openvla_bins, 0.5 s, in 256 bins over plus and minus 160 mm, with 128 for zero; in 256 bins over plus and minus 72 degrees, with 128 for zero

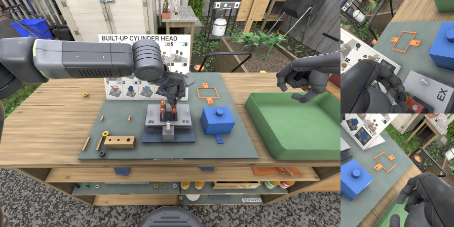R 324 -50 384, 1 68 73, -26 -70 66, 9, tips 17 29 107, 18 64 108, 6 44 74, -10 40 66, -21 39 59. L 14 -48 523, 0 68 73, -53 62 -58, 14, tips 15 -32 124, 23 -61 125, 6 -61 125, -10 -41 57, -22 -41 52. Base. Head 0 45. Camera 496, 0 -68 -73

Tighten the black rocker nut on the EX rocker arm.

128 128 128 128 128 128 24 128 128 128 128 128 128 128 128 128 128 128 128 128 128 128 128 128 128 129 181 186 1 128 128 128 128 128 128 128 128 128 127 127 127 128 128 128 128 128 128 128 128
